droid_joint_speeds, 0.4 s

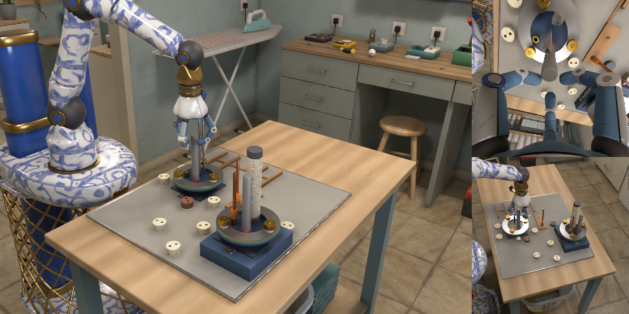R joints -28 12 -12 104 3 64 25, 450 123 1005, -1 0 -100, 98 -17 -1, 31, tips 0 -23 132, 21 12 133, -20 12 132. Torso joints 486. Base. Camera 1228 -717 1538, -53 72 -45, 80 60 1

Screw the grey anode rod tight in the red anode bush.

[-0.10, -0.01, 0.06, 0.00, -0.01, 0.00, 0.16, 0.78, 0.000, 0.000, 0.000, 0.000, 0.000, 0.000, 0.000, 0.000, 0.000, 0.000, 0.000, -0.001, 0.000]
